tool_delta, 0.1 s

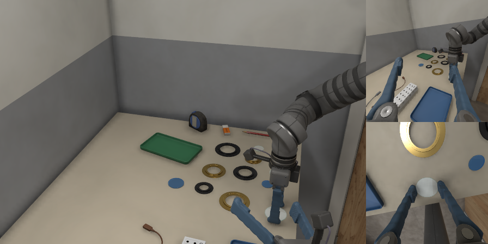R 250 757 844, 0 100 0, 35 0 94, 56. L 163 546 612, -27 7 96, 92 29 24, 124. Camera 773, -1 49 87, 100 1 0

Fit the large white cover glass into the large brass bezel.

R500500503500500500497 L500500500
